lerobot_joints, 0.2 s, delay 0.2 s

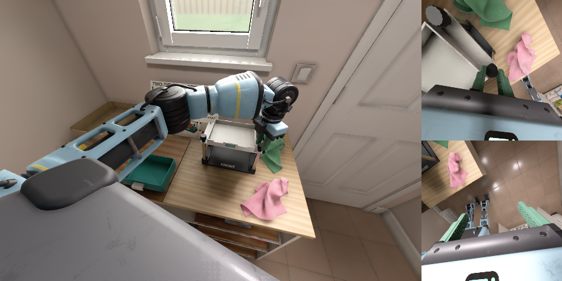R joints 149 59 -88 112 -55 113 -118, 351 -289 458, 1 1 -100, 0 -100 -1, 110. L joints 108 8 -86 63 -93 92 -167, 580 36 194, 0 0 -100, -66 -75 0, 25. Torso joints 462. Base. Head 27 44. Camera 152 37 583, 64 33 -70, 46 -89 0
{"right_j1.pos": 149.1, "right_j2.pos": 58.5, "right_j3.pos": -88.2, "right_j4.pos": 112.4, "right_j5.pos": -55.3, "right_j6.pos": 113.0, "right_j7.pos": -118.4, "right_grip.pos": 100, "left_j1.pos": 107.8, "left_j2.pos": 8.3, "left_j3.pos": -86.5, "left_j4.pos": 63.0, "left_j5.pos": -92.9, "left_j6.pos": 92.0, "left_j7.pos": -166.8, "left_grip.pos": 22, "t1.pos": 461.7, "forward.pos": 0.0, "left.pos": 0.0, "turn_left.pos": 0.0, "pan.pos": 27.3, "tilt.pos": 44.1}

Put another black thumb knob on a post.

{"right_j1.pos": 149.1, "right_j2.pos": 58.5, "right_j3.pos": -88.2, "right_j4.pos": 112.4, "right_j5.pos": -55.3, "right_j6.pos": 113.0, "right_j7.pos": -118.3, "right_grip.pos": 100, "left_j1.pos": 107.8, "left_j2.pos": 8.5, "left_j3.pos": -86.5, "left_j4.pos": 63.4, "left_j5.pos": -92.9, "left_j6.pos": 92.0, "left_j7.pos": -166.8, "left_grip.pos": 31, "t1.pos": 461.7, "forward.pos": -0.1, "left.pos": 0.1, "turn_left.pos": 0.0, "pan.pos": 27.3, "tilt.pos": 44.1}
